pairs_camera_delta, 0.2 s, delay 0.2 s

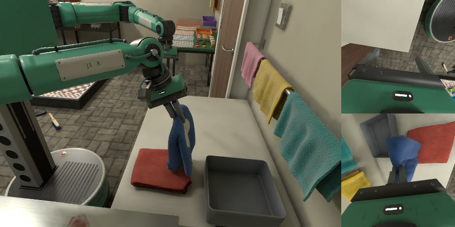R 26 17 589, 42 78 45, -90 30 32, 7. L -29 -225 1065, -3 84 55, -99 -8 7, 105. Base. Camera 571, 3 -83 -55

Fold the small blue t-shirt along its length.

R: position x=-6 y=-2 z=+0 rotation rx=+1.1 ry=-4.9 rz=+7.2 | L: position x=+0 y=+0 z=+0
